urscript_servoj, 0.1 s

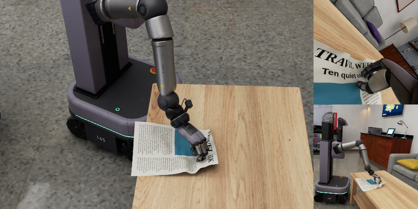R joints 118 10 -23 94 -26 29 29, 566 -364 446, 19 -11 -98, 95 -23 21, 18, tips 13 24 104, 18 55 105, 3 55 105, -11 56 102. Torso joints 366. Camera 1108 -1379 1699, -42 61 -67, 85 53 -5
servoj([2.0603, 0.1764, -0.4059, 1.6462, -0.4539, 0.4996, 0.5101])
rq_move(198)
set_thumb([0.013, 0.024, 0.104])
set_index([0.018, 0.055, 0.105])
set_middle([0.003, 0.055, 0.105])
set_ring([-0.011, 0.056, 0.102])
set_torso([0.366])

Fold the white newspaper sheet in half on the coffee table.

servoj([2.0619, 0.2280, -0.3591, 1.5778, -0.5451, 0.3722, 0.5446])
rq_move(145)
set_thumb([0.013, 0.012, 0.104])
set_index([0.018, 0.066, 0.105])
set_middle([0.003, 0.066, 0.105])
set_ring([-0.010, 0.064, 0.102])
